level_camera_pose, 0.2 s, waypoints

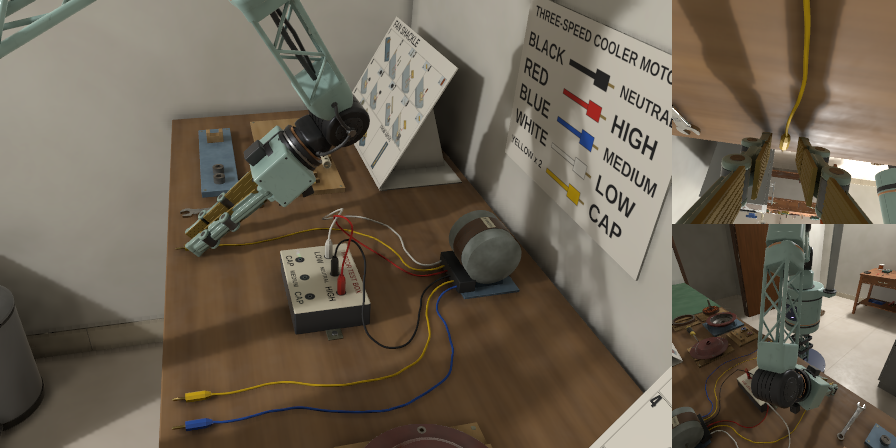R -246 623 936, -75 65 -16, 21 0 -98, 34. Camera 651, 0 54 84, 100 -1 0
R439656484425565484521500402034

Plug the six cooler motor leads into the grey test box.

R439656484425564484521500402000
